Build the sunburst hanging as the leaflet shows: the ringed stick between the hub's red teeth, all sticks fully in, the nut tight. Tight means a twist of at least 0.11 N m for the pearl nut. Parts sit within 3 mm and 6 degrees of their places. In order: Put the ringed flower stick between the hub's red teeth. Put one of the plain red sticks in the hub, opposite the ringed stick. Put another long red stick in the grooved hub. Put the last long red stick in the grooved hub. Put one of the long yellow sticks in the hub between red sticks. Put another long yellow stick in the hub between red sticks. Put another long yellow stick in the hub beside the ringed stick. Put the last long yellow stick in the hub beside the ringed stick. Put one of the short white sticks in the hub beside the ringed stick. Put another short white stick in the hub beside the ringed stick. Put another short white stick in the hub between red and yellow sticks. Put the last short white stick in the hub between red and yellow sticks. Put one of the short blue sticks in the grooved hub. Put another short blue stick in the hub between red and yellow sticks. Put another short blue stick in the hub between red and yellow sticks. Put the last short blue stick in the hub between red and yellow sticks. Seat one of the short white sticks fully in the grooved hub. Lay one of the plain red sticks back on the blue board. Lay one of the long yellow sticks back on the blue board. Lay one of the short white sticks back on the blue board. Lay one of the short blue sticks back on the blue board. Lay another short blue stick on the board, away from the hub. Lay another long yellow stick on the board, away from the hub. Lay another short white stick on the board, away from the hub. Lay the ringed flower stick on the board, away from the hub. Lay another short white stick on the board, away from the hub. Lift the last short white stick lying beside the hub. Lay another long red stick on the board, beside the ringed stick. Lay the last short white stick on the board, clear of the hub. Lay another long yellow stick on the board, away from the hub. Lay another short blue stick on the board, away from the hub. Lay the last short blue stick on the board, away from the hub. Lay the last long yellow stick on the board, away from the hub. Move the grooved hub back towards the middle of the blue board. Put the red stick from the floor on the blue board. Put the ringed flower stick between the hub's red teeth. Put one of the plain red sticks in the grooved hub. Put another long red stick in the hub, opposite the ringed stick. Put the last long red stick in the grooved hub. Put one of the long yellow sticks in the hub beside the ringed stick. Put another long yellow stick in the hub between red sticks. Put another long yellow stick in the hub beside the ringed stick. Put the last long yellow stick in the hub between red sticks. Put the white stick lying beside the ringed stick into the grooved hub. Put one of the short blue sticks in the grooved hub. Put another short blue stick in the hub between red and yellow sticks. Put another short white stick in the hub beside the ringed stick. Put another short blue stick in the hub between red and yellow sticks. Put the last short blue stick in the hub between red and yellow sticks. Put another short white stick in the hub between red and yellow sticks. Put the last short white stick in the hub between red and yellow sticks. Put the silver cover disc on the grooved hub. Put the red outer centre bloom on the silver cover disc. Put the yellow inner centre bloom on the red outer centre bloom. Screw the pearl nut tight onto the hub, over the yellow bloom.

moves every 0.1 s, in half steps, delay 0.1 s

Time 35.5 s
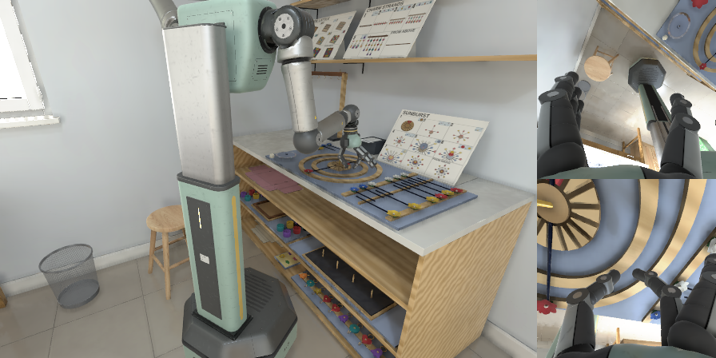C522 R599610550509599495588490454017t500482645i523602629m500516647r477602629e533563487 L446498639500600500585500447126t500576645i523426647m500426647r477426647e378424609

R603500424500446500500
R599498425500446500500
R599498425499446498500
R601500424501446497500
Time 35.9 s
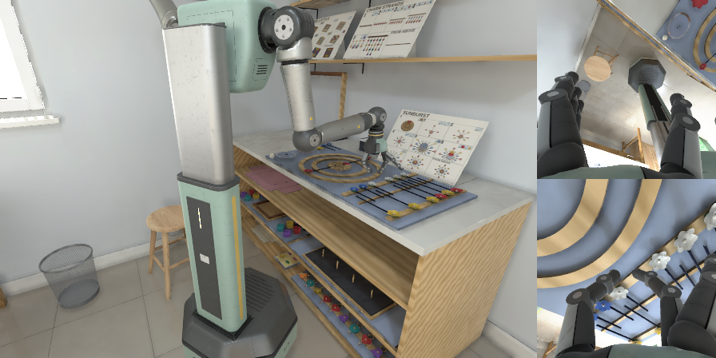C522 R625610532510599500599490499017t500482645i523602629m500516647r477602629e535563493 L446498639500600500585500447126t500576645i523426647m500426647r477426647e378424609

R602500422501446497500
R595502427500450500500
R589506433500454500500
R573510445501460497500
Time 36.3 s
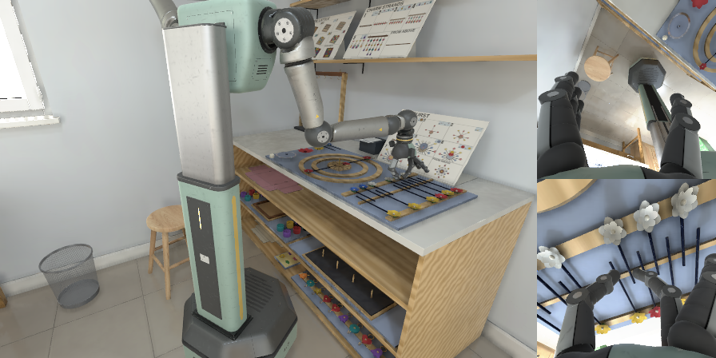C522 R643611518509599504594490531017t500482645i523602629m500516647r477602629e549559498 L446498639500600500585500447126t500576645i523426647m500426647r477426647e378424609

R556512456501468497500
R540512469499478498500
R521510480499488498500
R509506491
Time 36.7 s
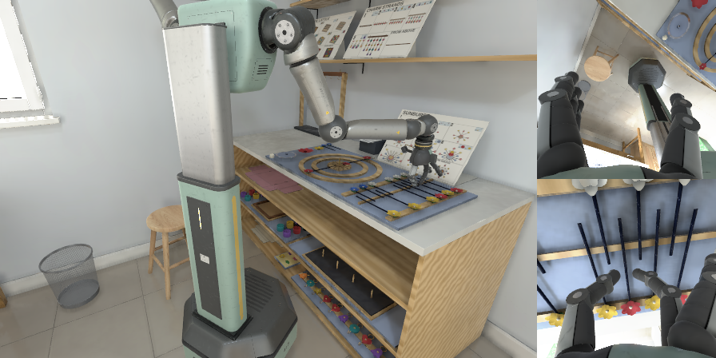C522 R653614511509599505587489548017t500482645i523602629m500516647r477602629e558555496 L446498639500600500585500447126t500576645i523426647m500426647r477426647e378424609

hold
R499498498500500500500
hold
hold
R497510499t500503500m500496500
